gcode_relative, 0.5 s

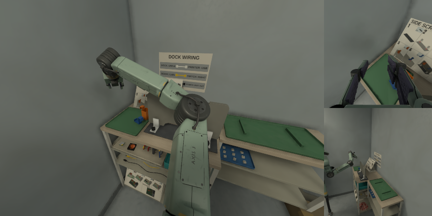R 835 358 1154, 66 39 -64, 50 -86 -1, 51. Base. Head 7 30. Camera 246 10 1365, 86 10 -51, 11 -99 0

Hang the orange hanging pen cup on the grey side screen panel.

G91 G1 X26.7 Y-27.2 Z-39.0 A0.0 B0.1 C-15.9 S51.0
